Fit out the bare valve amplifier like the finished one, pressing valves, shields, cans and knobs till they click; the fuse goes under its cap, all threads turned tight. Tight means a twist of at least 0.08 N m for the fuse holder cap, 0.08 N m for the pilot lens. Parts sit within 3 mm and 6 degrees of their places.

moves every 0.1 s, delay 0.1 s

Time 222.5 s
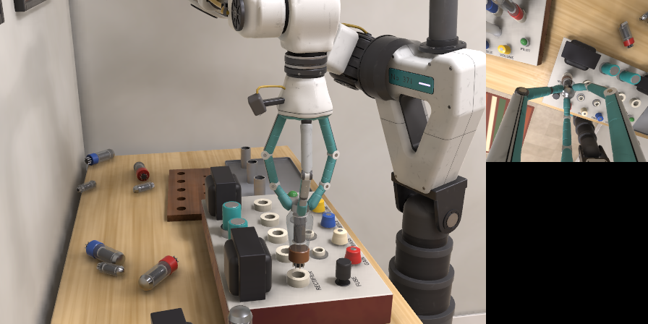C520 R523591458500600500499500600021t500486698i516510699m484509699e490515540

R502503499501500500500
R502507498503500500500e504500493
R502510498e504502491
R502511498503500501500t500509497m520492493e503504491
R502510499
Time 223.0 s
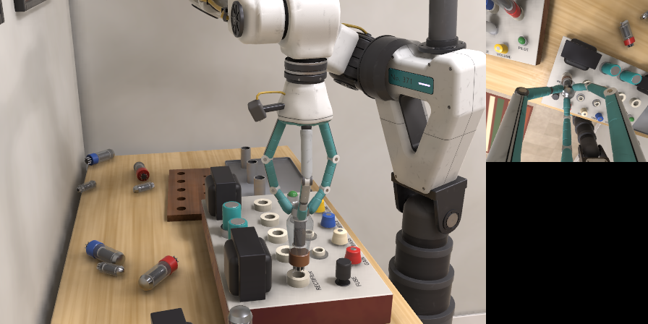C520 R523593458500600502499498600021t500486698i516510699m484509699e491515539

R501509499
R501508499
R501508500
R501507500
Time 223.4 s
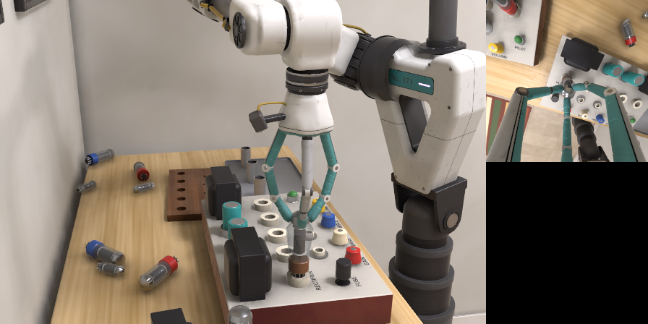C520 R523596458499600504499496600021t500486698i516510699m484509699e491516537

hold
hold
R501506500t500512496i476490490m523490491
R501508500t500515495i472487488m528488489
R501511500t500516495i471487488m529487488
